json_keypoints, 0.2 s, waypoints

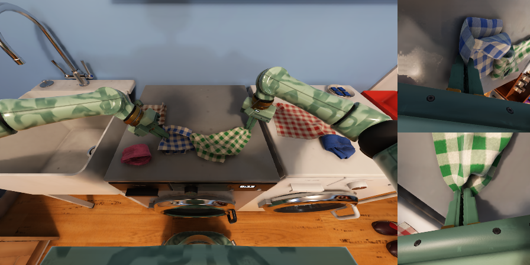R 543 -217 864, -4 4 -100, 53 85 1, 3. L 484 135 876, -1 -59 -81, 0 -81 59, 4. Base. Head 0 52. Camera 170 0 1297, 62 0 -78, 0 -100 0
{"right": {"points": [547.5, -221.4, 983.9, 537.0, -226.3, 863.9, 548.9, -207.0, 864.2]}, "left": {"points": [484.3, 205.8, 973.0, 483.6, 125.6, 883.0, 483.5, 144.6, 869.1]}, "base": [0.0, 0.0, 0.000], "head": [0.001, 0.902]}

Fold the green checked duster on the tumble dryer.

{"right": {"points": [547.5, -222.5, 980.3, 536.5, -227.2, 860.3, 548.4, -208.0, 860.6]}, "left": {"points": [484.7, 205.7, 972.7, 483.9, 126.8, 881.7, 483.9, 143.0, 869.9]}, "base": [0.0, -0.1, 0.000], "head": [0.004, 0.902]}
